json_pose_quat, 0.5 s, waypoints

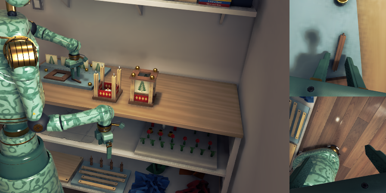R 370 -297 722, 0 0 -100, 0 -100 0, 110. L 409 355 839, 1 -1 -100, -90 -43 -1, 32. Base. Camera -17 -1366 1625, 43 77 -47, 89 -46 6
{"right": {"position": [0.370, -0.297, 0.722], "rotation": [0.000, -1.000, 0.000, 0.000], "gripper": 0.110}, "left": {"position": [0.409, 0.355, 0.839], "rotation": [0.001, -0.844, 0.536, -0.008], "gripper": 0.032}, "base": [0.000, 0.000, 0.000]}

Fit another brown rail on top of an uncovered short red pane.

{"left": {"position": [0.408, 0.357, 0.815], "rotation": [0.001, -0.844, 0.536, 0.002]}}
